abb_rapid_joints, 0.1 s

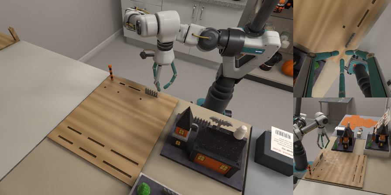R joints 51 99 -11 120 -70 107 44, 368 -390 101, 2 1 -100, -97 25 -1, 23, tips 0 -18 199, 16 9 200, -15 9 199. Torso joints 169. Base. Camera 944 -337 651, -66 -14 -74, -22 98 1
MoveAbsJ [51.0,98.9,-11.2,120.1,-70.5,107.1,44.3], vmax, fine, tool0;
g_MoveTo 23.1;
Set_thumb [0.0,-18.0,199.4];
Set_index [16.0,8.8,199.5];
Set_middle [-15.3,8.7,199.0];
Set_torso [168.9];
Set_base [0.0,0.0,0.0];

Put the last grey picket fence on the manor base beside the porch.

MoveAbsJ [59.2,103.8,-22.8,120.1,-70.0,103.5,39.6], vmax, fine, tool0;
g_MoveTo 23.0;
Set_thumb [0.0,-18.2,199.4];
Set_index [15.8,8.6,199.2];
Set_middle [-14.7,8.5,199.0];
